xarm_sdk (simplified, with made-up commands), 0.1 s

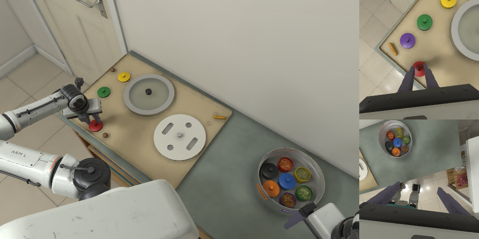R 416 -145 1155, 0 0 -100, 0 -100 0, 128. L 89 632 844, 6 23 -97, 96 -27 0, 30. Base. Camera 155 -80 1808, 22 48 -85, 89 -46 -3
right.set_servo_cartesian([415.8, -144.5, 1155.1, -180.0, 0.0, 0.0])
right.set_gripper_position(850)
left.set_servo_cartesian([89.4, 632.3, 844.3, 180.0, -13.8, 74.4])
left.set_gripper_position(202)
base.move(0.0, 0.0, 0.0)

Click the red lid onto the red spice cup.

right.set_servo_cartesian([415.7, -144.3, 1155.1, -180.0, 0.0, 0.0])
left.set_servo_cartesian([89.4, 632.3, 838.3, 179.9, -13.8, 74.4])
base.move(-0.2, 0.0, 0.0)
